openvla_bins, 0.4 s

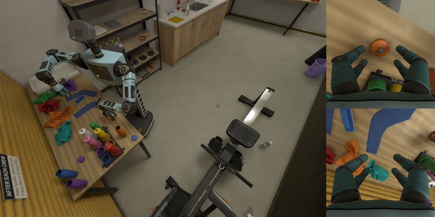R -879 -122 1062, 5 56 83, 93 27 -24, 53, tips 19 -35 131, 19 35 131, -19 34 131, -19 -34 131. L -529 78 1198, 6 56 83, 93 27 -25, 65, tips 19 40 131, 19 -41 131, -19 -40 131, -19 40 131. Base. Camera 1869, -5 -56 -83

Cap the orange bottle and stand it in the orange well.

128 128 128 128 128 128 122 128 128 128 128 128 128 128 128 128 128 128 128 129 142 148 128 128 128 113 128 123 128 128 132 128 128 132 128 128 124 128 128 128 128
